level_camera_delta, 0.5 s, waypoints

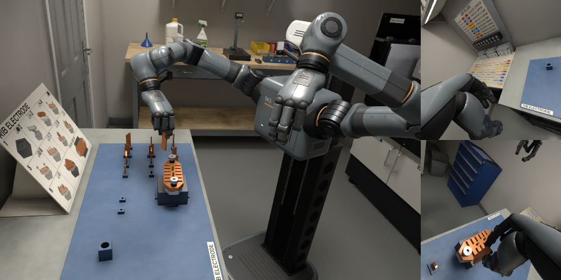R -110 444 897, 2 100 -1, 56 -1 -83, 4, tips 16 32 123, 25 61 125, 6 45 63, -14 43 57. L 180 274 604, 1 100 0, 52 -1 86, 35, tips 17 -21 124, 26 -72 125, 6 -72 124, -13 -40 67. Base. Camera 650, 4 45 89, 100 -9 0

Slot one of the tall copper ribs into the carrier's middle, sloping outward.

R536485466500441499496t502508498i499492497m500500501r500500500 L500500500500500500501t500500500i500500500m500500500r500500500 B500500500
